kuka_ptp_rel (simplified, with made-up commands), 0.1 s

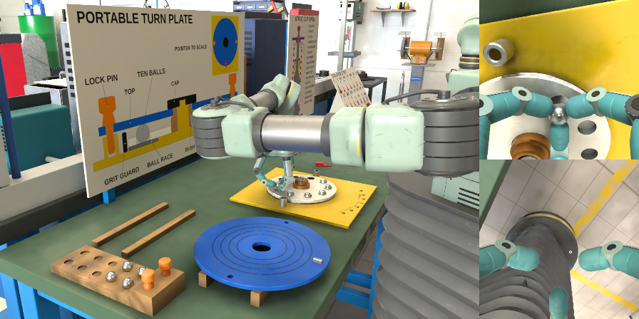R joints 118 68 -95 129 -111 123 -14, 342 -315 169, 0 0 -100, -83 -56 0, 40, tips 0 -28 133, 24 14 133, -24 13 133. L joints 82 36 -80 102 -135 119 76, 497 166 30, 0 0 -100, 63 77 0, 14, tips 0 15 132, 13 -7 132, -14 -7 132. Torso joints 292. Base. Camera -299 743 424, 82 -48 -31, -50 -87 1

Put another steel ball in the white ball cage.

R: GRIP(39.6)
L: GRIP(16.3)
L: SET_thumb({thumb_x 0.0, thumb_y 1.6, thumb_z 0.5})
L: SET_index({index_x 1.7, index_y -1.0, index_z 0.7})
L: SET_middle({middle_x -2.1, middle_y -1.1, middle_z 0.7})
